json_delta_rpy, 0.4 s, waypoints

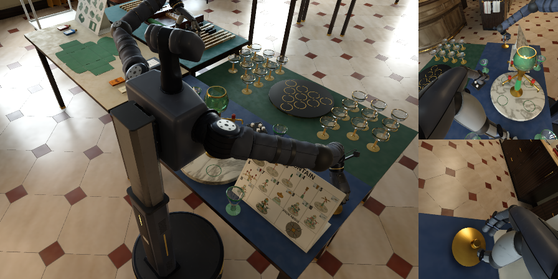R 517 -521 81, 0 0 -100, -49 -87 0, 32, tips 14 23 125, 24 70 125, 6 70 126, -10 40 66, -21 39 60. L 430 391 521, -42 -27 -87, -54 84 0, 96, tips 15 10 123, 24 -104 125, 6 -104 125, -10 -40 66, -21 -39 59. Base. Camera -445 -698 1193, 50 52 -70, 73 -68 2

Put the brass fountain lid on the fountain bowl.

{"right": {"position": {"x": 1.4, "y": 1.5, "z": -34.0}, "rotation": {"roll": 0.0, "pitch": -0.1, "yaw": 0.0}, "grip": 0.28, "thumb": {"thumb_x": 1.0, "thumb_y": 5.0, "thumb_z": 0.0}, "index": {"index_x": 0.0, "index_y": -3.0, "index_z": 1.0}, "middle": {"middle_x": 0.0, "middle_y": -5.0, "middle_z": 0.0}, "ring": {"ring_x": 0.0, "ring_y": 0.1, "ring_z": 0.0}, "little": {"little_x": 0.2, "little_y": -0.1, "little_z": 0.0}}, "left": {"position": {"x": 0.3, "y": -0.4, "z": -0.5}, "rotation": {"roll": 0.2, "pitch": 0.0, "yaw": -0.4}, "grip": 0.99, "thumb": {"thumb_x": -0.1, "thumb_y": 0.1, "thumb_z": 0.0}, "index": {"index_x": -0.1, "index_y": 0.0, "index_z": 0.2}, "middle": {"middle_x": 0.0, "middle_y": -0.1, "middle_z": 0.0}, "little": {"little_x": 0.3, "little_y": 0.0, "little_z": 0.1}}, "base": {"forward": 0.1, "left": 0.0, "turn_left": 0.0}}
